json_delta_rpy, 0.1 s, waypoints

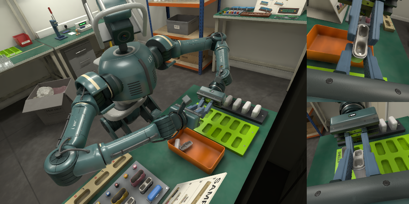R 394 25 151, 2 94 -34, 100 -2 1, 21. L 394 34 116, -1 -95 -31, -100 1 -1, 21. Base. Camera 667 -430 643, -59 50 -63, 73 67 -15

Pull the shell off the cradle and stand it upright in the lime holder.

{"right": {"position": {"x": -0.4, "y": 0.0, "z": -0.4}, "rotation": {"roll": -0.1, "pitch": 0.7, "yaw": 0.3}, "grip": 0.00}, "left": {"position": {"x": -0.8, "y": 1.0, "z": 1.5}, "rotation": {"roll": 0.2, "pitch": -0.1, "yaw": 0.0}, "grip": 0.00}, "base": {"forward": 0.4, "left": -0.8, "turn_left": 0.0}}
